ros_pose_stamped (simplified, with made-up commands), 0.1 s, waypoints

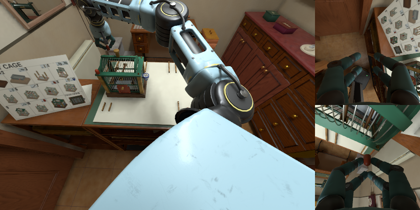R 696 -328 258, 43 -19 -88, 39 92 -1, 12, tips 19 -15 130, 19 14 131, -19 6 131, -19 -5 131. L 522 260 351, 37 0 -93, 44 -88 18, 27, tips 19 21 131, 19 -22 131, -19 -21 131, -19 21 131. Base. Head -50 57. Camera 100 -53 563, 34 -42 -84, -77 -64 0
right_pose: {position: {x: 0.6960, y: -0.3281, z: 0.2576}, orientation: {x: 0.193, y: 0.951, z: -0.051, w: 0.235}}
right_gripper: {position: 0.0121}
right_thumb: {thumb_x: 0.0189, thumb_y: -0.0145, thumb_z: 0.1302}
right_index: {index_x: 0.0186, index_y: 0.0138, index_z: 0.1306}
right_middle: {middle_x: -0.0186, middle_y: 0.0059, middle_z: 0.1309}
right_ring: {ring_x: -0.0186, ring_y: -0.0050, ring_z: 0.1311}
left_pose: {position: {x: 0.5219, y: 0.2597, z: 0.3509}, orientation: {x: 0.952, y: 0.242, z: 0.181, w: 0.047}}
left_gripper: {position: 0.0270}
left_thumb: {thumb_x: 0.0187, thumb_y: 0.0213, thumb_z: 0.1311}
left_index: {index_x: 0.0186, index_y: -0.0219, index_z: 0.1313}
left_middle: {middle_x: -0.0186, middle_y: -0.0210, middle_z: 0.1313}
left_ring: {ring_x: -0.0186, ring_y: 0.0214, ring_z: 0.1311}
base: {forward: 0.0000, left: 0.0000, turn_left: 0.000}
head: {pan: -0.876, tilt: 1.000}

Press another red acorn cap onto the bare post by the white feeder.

right_pose: {position: {x: 0.7053, y: -0.2970, z: 0.2388}, orientation: {x: 0.183, y: 0.953, z: -0.047, w: 0.238}}
right_gripper: {position: 0.0000}
right_thumb: {thumb_x: 0.0189, thumb_y: -0.0064, thumb_z: 0.1274}
right_index: {index_x: 0.0186, index_y: 0.0012, index_z: 0.1248}
right_middle: {middle_x: -0.0186, middle_y: -0.0090, middle_z: 0.1238}
right_ring: {ring_x: -0.0186, ring_y: 0.0098, ring_z: 0.1239}
left_pose: {position: {x: 0.5215, y: 0.2589, z: 0.3512}, orientation: {x: 0.952, y: 0.239, z: 0.184, w: 0.053}}
left_index: {index_x: 0.0186, index_y: -0.0225, index_z: 0.1314}
left_middle: {middle_x: -0.0186, middle_y: -0.0204, middle_z: 0.1304}
left_ring: {ring_x: -0.0186, ring_y: 0.0203, ring_z: 0.1302}
base: {forward: 0.0004, left: 0.0002, turn_left: 0.000}
head: {pan: -0.861, tilt: 1.000}
